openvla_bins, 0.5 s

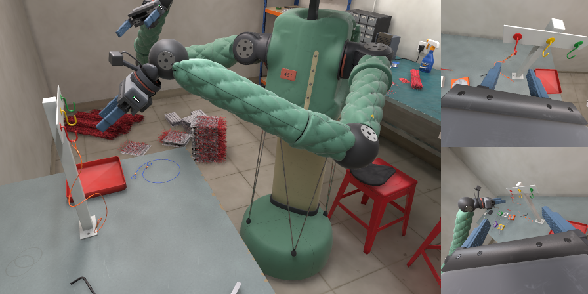R -274 -376 1013, -29 73 -62, -86 9 50, 110. L -272 -64 752, -76 62 19, -21 -52 83, 55. Camera 749, 0 -85 -53

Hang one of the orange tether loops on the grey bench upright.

128 128 128 128 128 128 255 179 93 120 128 128 128 127
